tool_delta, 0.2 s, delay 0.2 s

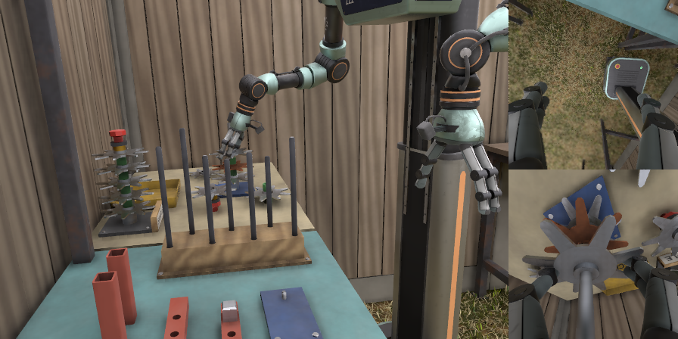R -97 284 1314, -38 92 9, -29 -3 -96, 86, tips 0 -55 146, 12 44 147, -12 53 146. L 337 233 667, 0 100 0, -36 0 93, 126, tips 0 75 145, 12 -74 147, -12 -74 147. Base. Camera 422, -1 25 97, 100 5 0

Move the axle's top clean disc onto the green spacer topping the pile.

R483501460500501500484t500530497i500481498m500475499 L500500500 B500500500
